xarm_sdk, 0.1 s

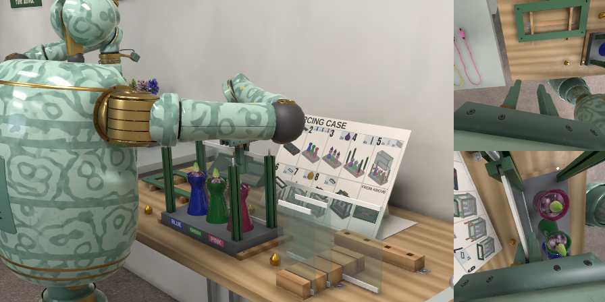R 472 -113 173, 0 0 -100, -100 3 0, 3. L 402 408 317, 0 0 -100, -34 -94 0, 34. Base. Camera -522 -1230 600, 62 74 -24, 76 -65 -5
right.set_servo_cartesian([472.0, -112.6, 173.2, -180.0, -0.1, -91.6])
right.set_gripper_position(21)
left.set_servo_cartesian([402.1, 408.2, 316.8, 179.9, 0.0, -19.9])
left.set_gripper_position(262)
base.move(0.0, 0.0, 0.0)

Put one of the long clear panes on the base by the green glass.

right.set_servo_cartesian([471.8, -111.7, 172.7, -180.0, -0.2, -91.6])
right.set_gripper_position(152)
left.set_servo_cartesian([402.1, 407.8, 316.9, 179.9, 0.0, -19.9])
base.move(0.0, -0.2, 0.0)
